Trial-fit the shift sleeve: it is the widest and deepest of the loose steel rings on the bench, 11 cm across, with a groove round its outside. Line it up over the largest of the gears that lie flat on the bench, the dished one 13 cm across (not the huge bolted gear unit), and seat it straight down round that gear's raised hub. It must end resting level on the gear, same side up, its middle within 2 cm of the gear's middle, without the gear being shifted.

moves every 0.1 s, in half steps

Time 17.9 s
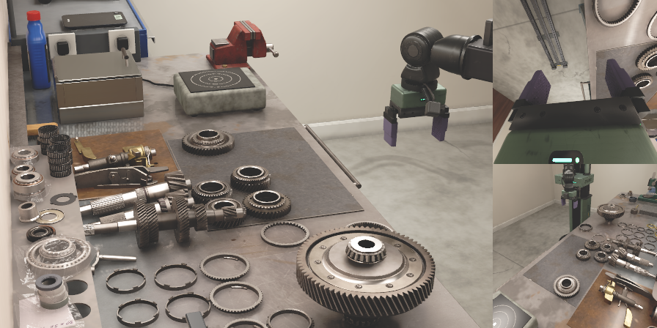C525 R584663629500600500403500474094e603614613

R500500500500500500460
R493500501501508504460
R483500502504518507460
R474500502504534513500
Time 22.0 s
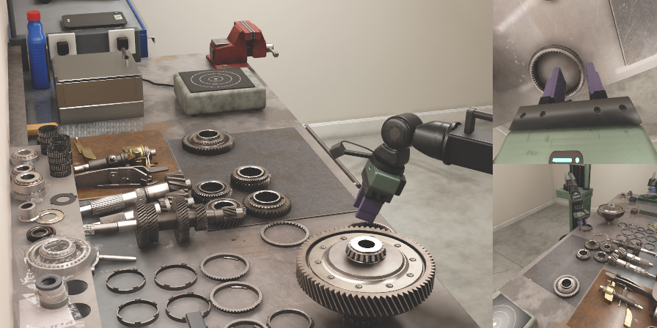C525 R559699618466594502504500600036e596653602

hold
hold
R505504506499500493500
R509508510498500486500
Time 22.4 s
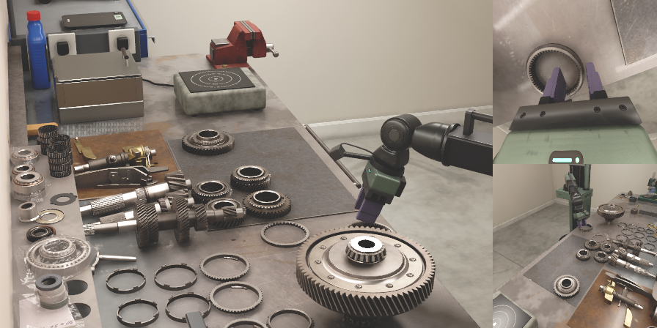C525 R559700619469595501504500600036e595654603

R508508512499502484500
R507504507501500489500
R503502503499500493500
R501500501
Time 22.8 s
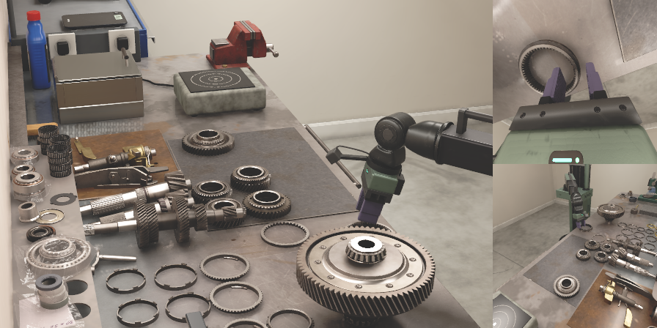C525 R560701620476597501505500600036e593654605

hold
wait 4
R500502500
R500506500
R500506500
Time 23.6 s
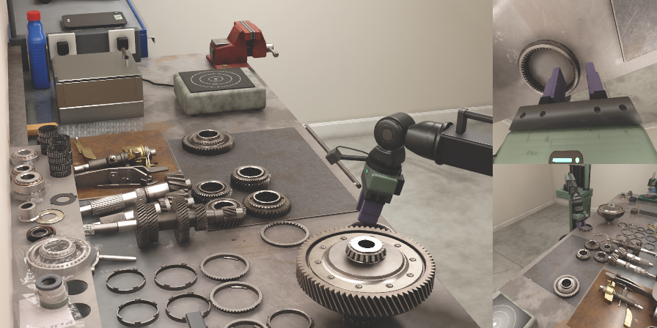C525 R561701620476597501505500600036e592654605

R500506500
R500508500
R500510500
R500510500
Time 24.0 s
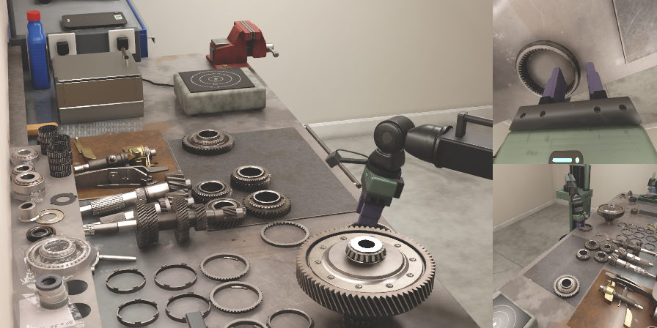C525 R561703620476597501505500600036e592656605

R500508500
R500508500
R500508500
R500508500
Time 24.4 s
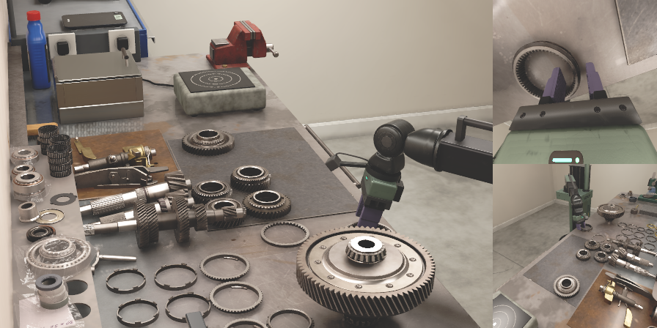C525 R561705620476597501505500600036e592658605

R500506500
R500504500
R500502500
R500502500
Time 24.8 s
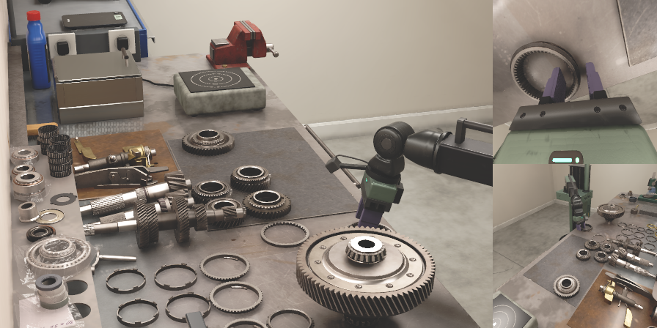C525 R561706620476597501505500600036e592659605

hold
hold
hold
R500500500500500500464
hold
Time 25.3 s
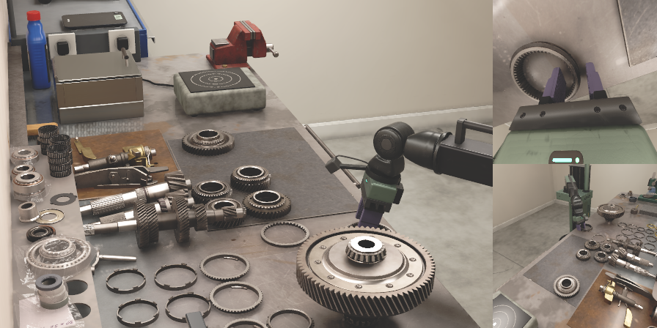C525 R561706620476597501505500600034e592659605

hold
hold
hold
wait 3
R500496500
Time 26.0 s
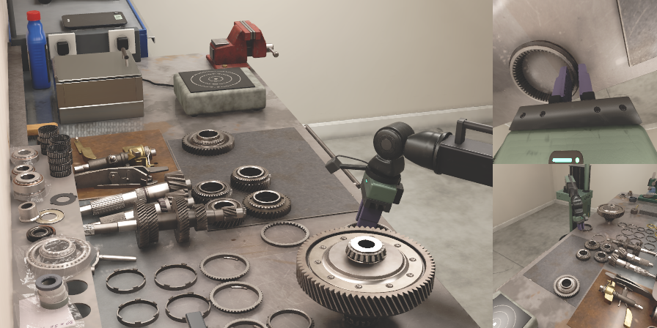C525 R561706620476597501505500600015e592659605

R500484500e501484501
R500468500e501468501
R501452499e503460500
R501442499e506456500
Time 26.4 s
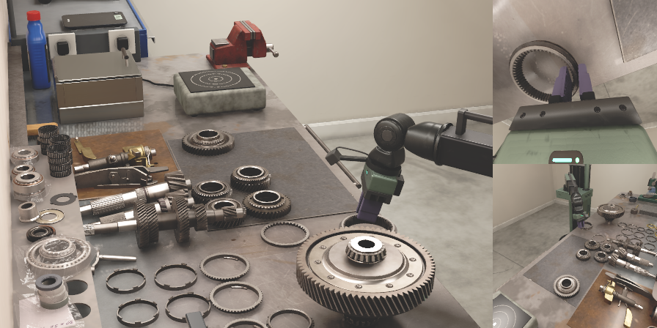C525 R560700620476597501505500600015e593653605

R500442500e506456500
R500442500e503456500
R500450500e500456500
R500464500e499466501
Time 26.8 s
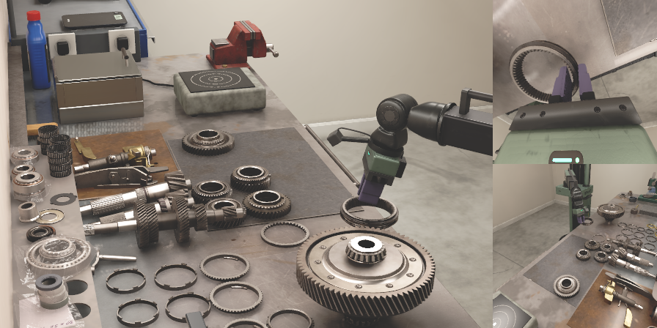C525 R561690620476597501505500600015e593643605

Re499486501
hold
R501502499
hold
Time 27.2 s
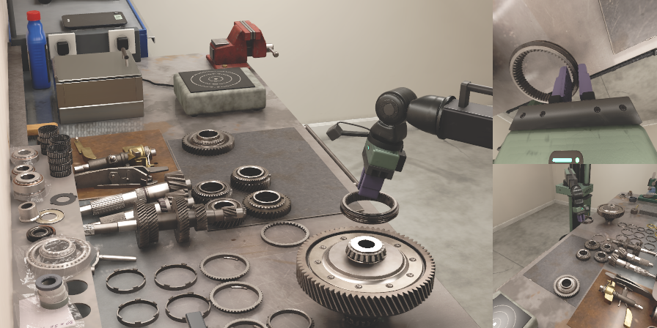C525 R561688620476597501505500600015e592641605

hold
R500500500 B501500500
B504500501
B510500503
B516500505
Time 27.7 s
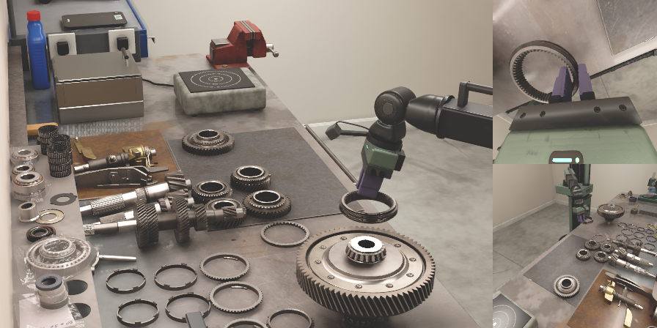C525 R560688621476597501504500600015e591641606

B521500507
B526500509
B531499510
B537499512
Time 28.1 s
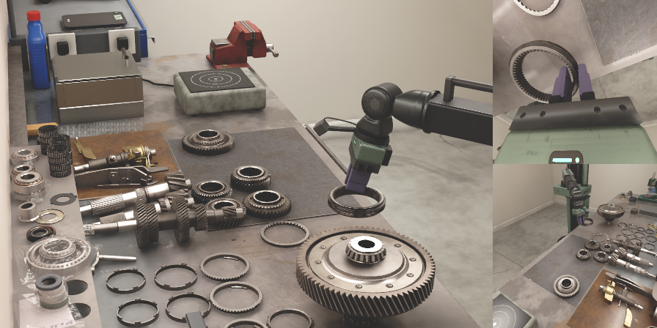C525 R553688629476597501501500600015e584641616

B541499513
B546498515
B550498516
B553497517
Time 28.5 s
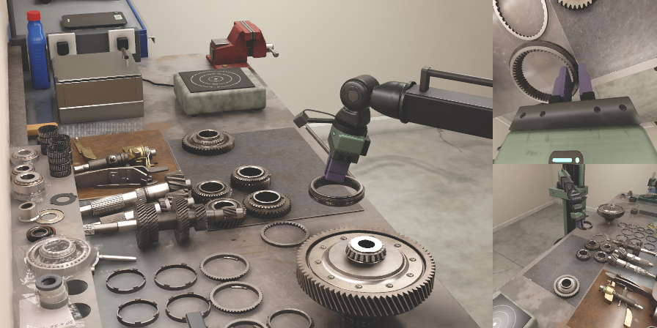C525 R542688641476597499497500600015e574641631

B557495518
B561495519
B564494520
B566492521
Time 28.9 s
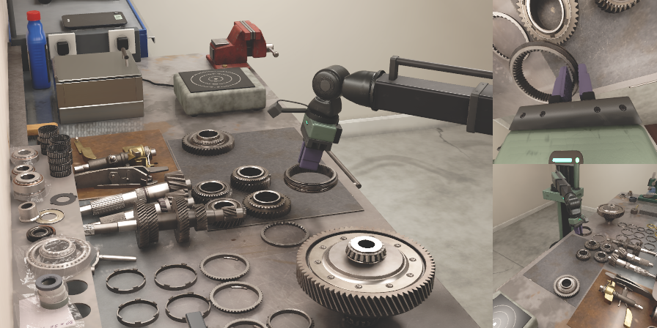C525 R531688655477597498491500600015e564641644

B568491522
B569490522
B570488523
B571486523
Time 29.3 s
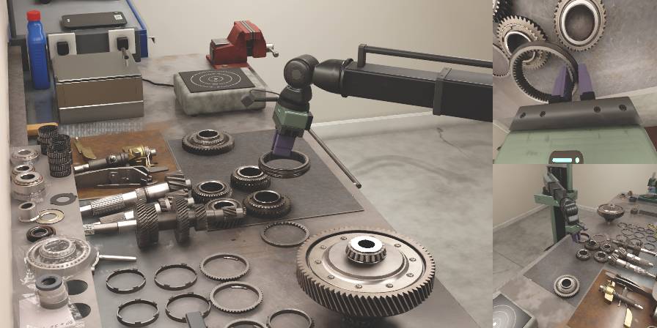C525 R517688673477597497485500599015e551641664

B572486523
B572485523
B570482523
B568481522
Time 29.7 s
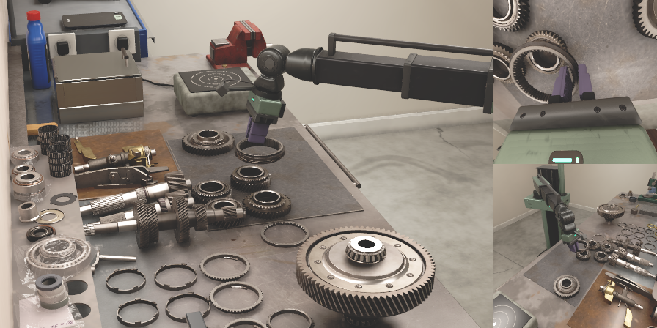C525 R503688691477597495478500597015e538641685

B567482522
B566481521
B563480521
B560480520
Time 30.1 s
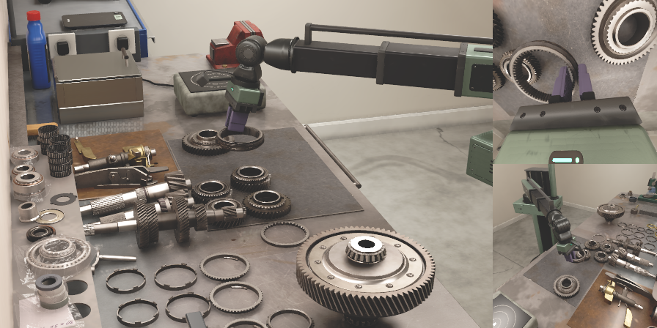C525 R491688708477597493471500596015e526641704

B557480519
B553480518
B549481517
B546482516
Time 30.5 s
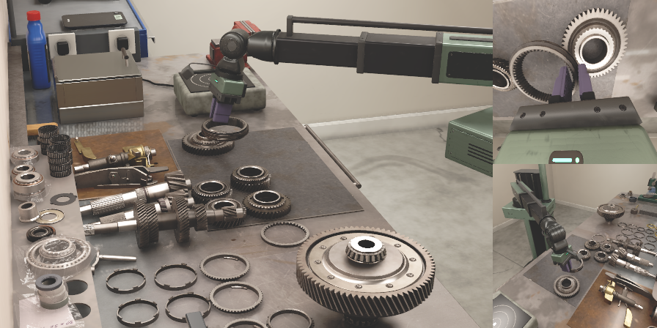C525 R481688721478597492466500594015e516641720

B542483515
B537484513
B532485511
B527487510
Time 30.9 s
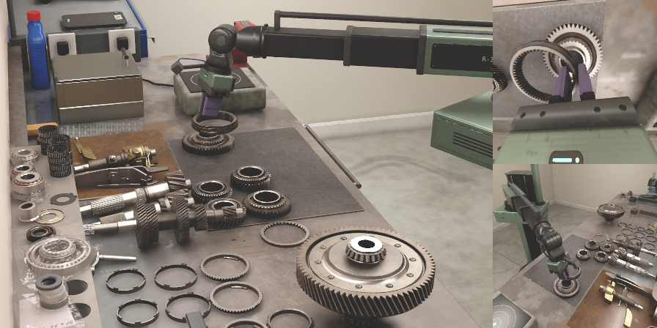C525 R475688731478597491462500593015e510641731

B523490508
B518492506
B513493505
B508496503
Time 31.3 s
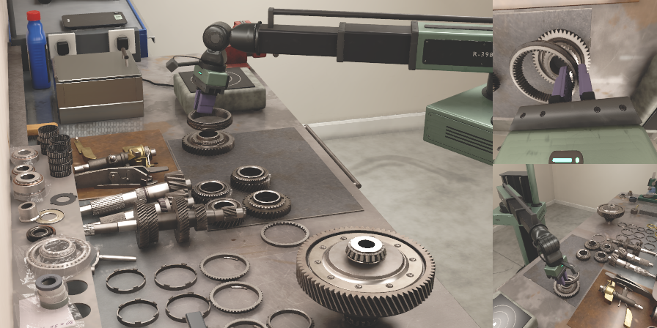C525 R472688736478597491460500592015e507641736

B504498501
hold
hold
hold
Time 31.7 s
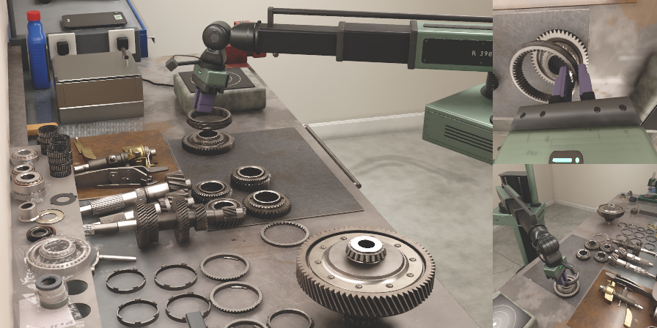C525 R471688736478597491460500592015e507641737

hold
hold
R497498511
R493498519500502500500
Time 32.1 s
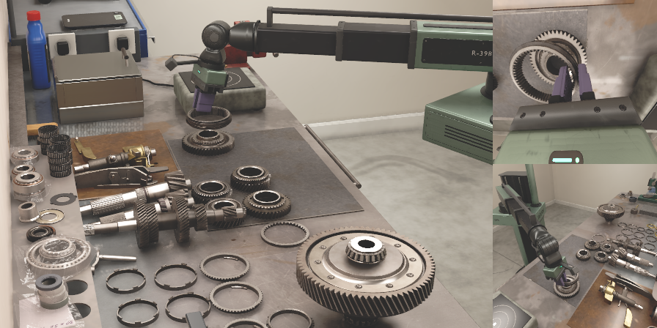C525 R471688738478597491460500592015e506641738

R495498518499504499500
R495500512
R498500507
R500500503
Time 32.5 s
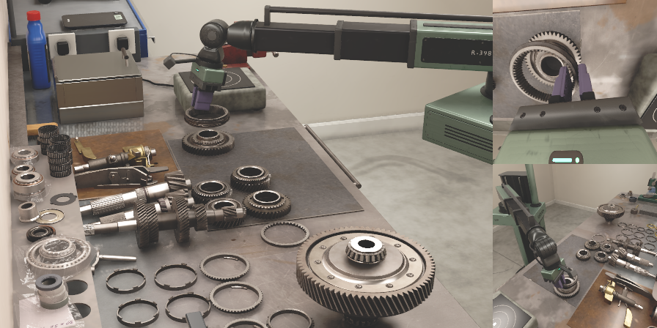C525 R470688740479597491462500592015e505640740

hold
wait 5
R501504499e503506500
R501516499e503520500
R500532500e503532500
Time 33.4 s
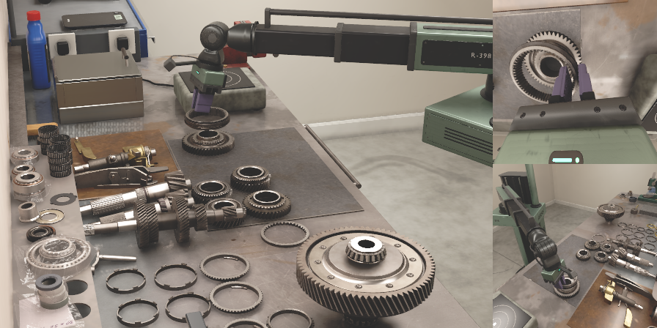C525 R470690740479597491462500592015e505642740

R500542500e503540500
R501538501e503542500
R501524501e503526500
Re501510499
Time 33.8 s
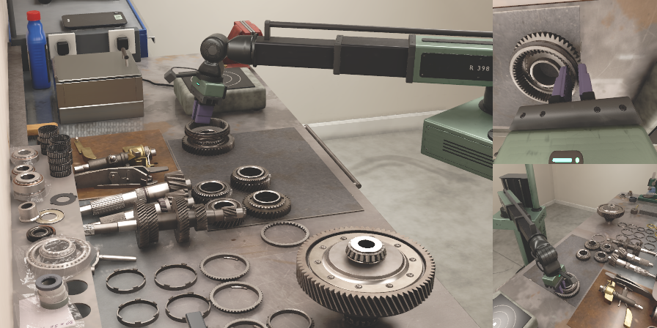C525 R470697740479597491462500592015e505650740

hold
R501498499
hold
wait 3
R500504500
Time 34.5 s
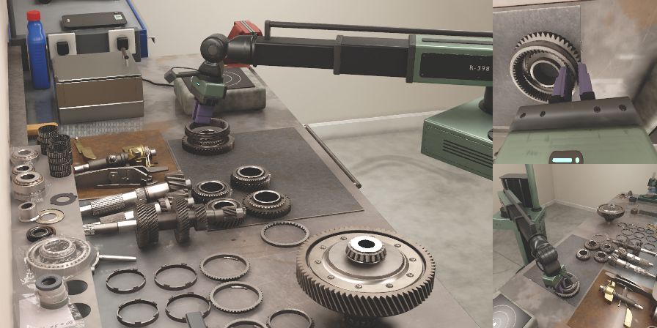C525 R470697740479597491462500592015e505650740

R500506500
R500508500
R500508500
R501508499
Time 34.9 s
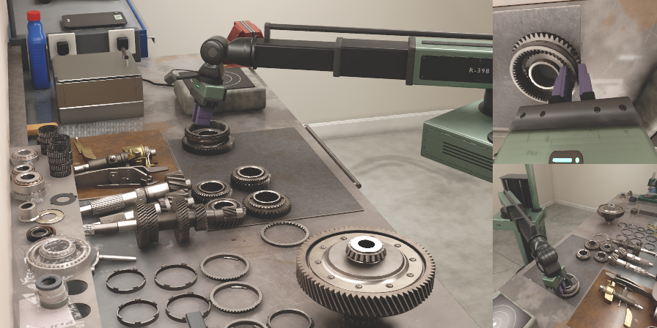C525 R470699740479597491462500592015e505651740

R501508499
R500506500
R500506500
R501504501
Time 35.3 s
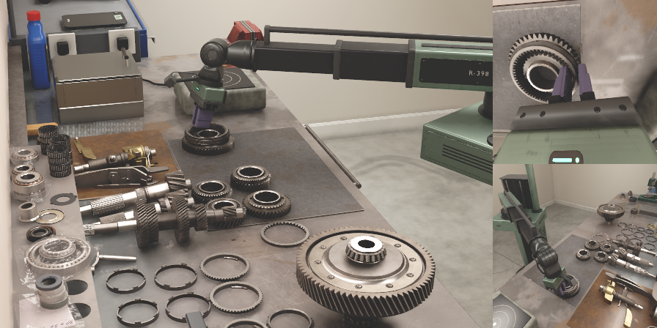C525 R470700740479597491462500592015e505653740

R500498500
hold
hold
hold
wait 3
